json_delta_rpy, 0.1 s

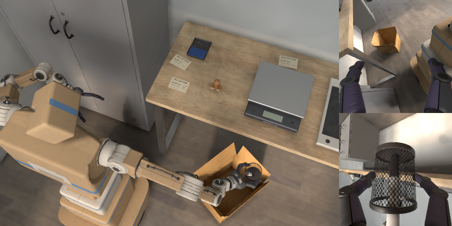R 306 -815 844, 72 -57 -40, 61 79 -1, 72, tips 0 -47 146, 0 42 146. L 291 62 930, -7 -78 -62, -90 32 -30, 126, tips 0 75 146, 0 -74 147. Camera -321 -661 2439, 43 20 -88, 38 -92 -2

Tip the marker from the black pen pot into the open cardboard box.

{"right": {"position": {"x": 0.2, "y": 0.1, "z": -9.1}, "grip": 0.45}, "left": {"position": {"x": 0.0, "y": -0.3, "z": -8.8}}}
